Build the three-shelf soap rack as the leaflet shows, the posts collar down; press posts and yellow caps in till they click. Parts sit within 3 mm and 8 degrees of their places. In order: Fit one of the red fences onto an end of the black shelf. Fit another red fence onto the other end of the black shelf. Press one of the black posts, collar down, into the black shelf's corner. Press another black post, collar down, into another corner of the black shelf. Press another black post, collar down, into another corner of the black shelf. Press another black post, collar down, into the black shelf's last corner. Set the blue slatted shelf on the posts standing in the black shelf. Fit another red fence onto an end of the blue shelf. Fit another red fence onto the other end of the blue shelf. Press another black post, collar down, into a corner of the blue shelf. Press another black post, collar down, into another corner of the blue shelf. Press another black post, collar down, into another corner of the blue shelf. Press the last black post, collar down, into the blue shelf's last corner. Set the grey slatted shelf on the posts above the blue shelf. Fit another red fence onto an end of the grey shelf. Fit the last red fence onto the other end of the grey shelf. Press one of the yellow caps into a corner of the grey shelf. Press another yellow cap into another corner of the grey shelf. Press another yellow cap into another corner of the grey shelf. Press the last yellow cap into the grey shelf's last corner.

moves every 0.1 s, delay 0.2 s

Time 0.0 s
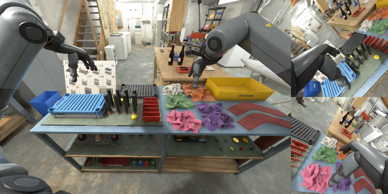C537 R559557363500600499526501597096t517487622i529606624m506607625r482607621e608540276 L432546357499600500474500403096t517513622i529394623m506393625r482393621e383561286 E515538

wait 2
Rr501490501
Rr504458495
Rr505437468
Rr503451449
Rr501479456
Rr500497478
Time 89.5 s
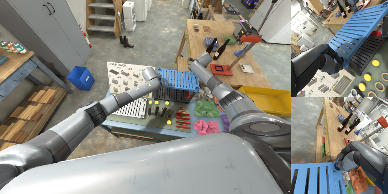C559 R607653408499600500569500573000t517541623i524554624m506553624r486543556e590590299 L521653374500600500453499412000t516458623i524447624m506455564r486457556e445596290 E490559

hold
R499502498 L499503498
R499506497 L499507496
R499509498501499500500 L499509496
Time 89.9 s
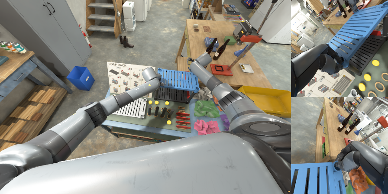C559 R607654408499600500569500573000t517541623i524554624m506553624r486543556e590590299 L521654374500600500453499412000t516458623i524447624m506455564r486457556e445596290 E490559

R499509499 L499509498
R500509499500500500500 L499510499
R500508500 L500510499
R500508499 L499509499
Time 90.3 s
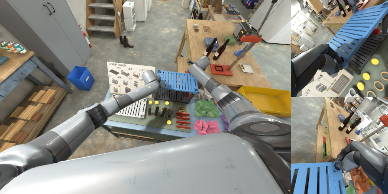C559 R607658407499600501568500573000t517541623i524554624m506553624r486543556e589591299 L521658373500600500453500412000t516458623i524447624m506455564r486457556e446597289 E490559

R500507499 L499507499
hold
R500502499 L499502499
hold
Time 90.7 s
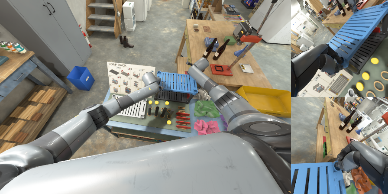C558 R607661408500600501568500573000t517541623i524554624m506553624r486543556e587592300 L521661373500600500453500412000t516458623i524447624m506455564r486457556e447597289 E490559

hold
Rt503525488i499488495m500489494 L499501500500499501500t507475488i498525486
R500501500t501509497i500496498m500496498 L500500500t502491497i499509496
R500500500t500499500i500501500m500501500 L500499500t500501500i500499500
R501498500t500499500i500501500m500501500 L499498500t500501500i500499500
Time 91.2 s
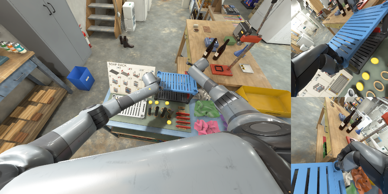C558 R607661408500600501568500573000t517541623i524554624m506554624r486543556e587592300 L521661373500600500453500411000t516458623i524447624m506455564r486457556e447597289 E490559

R500493500t500499500i500502500m500501500 L499493500t500502500i500499500
R500488499t500499500i500502500m500502500 L499487500t501502500i500499500
R498480496t500494500i501505500m500506500r500499502 L496482498t501507500i501495500m500500502r500501502
R496475490t500488500i501511501m500511500r500499505 L491481496t501512500i501489500m500501505r500501505
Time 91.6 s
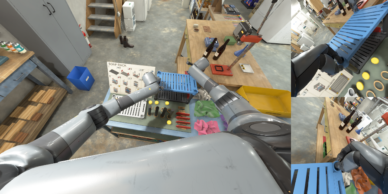C559 R607658407499600501568500573002t517538623i524557624m506556624r486543556e589591299 L520658373499600500453500411000t516461623i524444625m506455564r486457556e446597288 E490559

R492478479500496500500r500497506 L480490492t500515500i501486500m500502507r500501505
R486484468500492500500i500505500m500506500r500498506e530500465 L468501489500501500500m500501507r500501505e466506490
R482488459500490500500i500501500r500499505e532498459 L458508486m500500506r500501505e459508485
R480489454500489500500 L452509484i500499500r500501504e457508480
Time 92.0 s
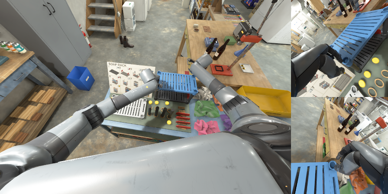C559 R604650401500600501565500576022t517528623i525567625m506566624r487540562e599592289 L514654371499600500453500412014t516474623i525431625m506457570r487458561e435599286 E490559

R480494452499489500500r500501502 L449510483e458506477
R480499452499488500500 L449511483r500501501
R481505452499488501500r500500501 L450512483
R482511453499488501500 L451513484
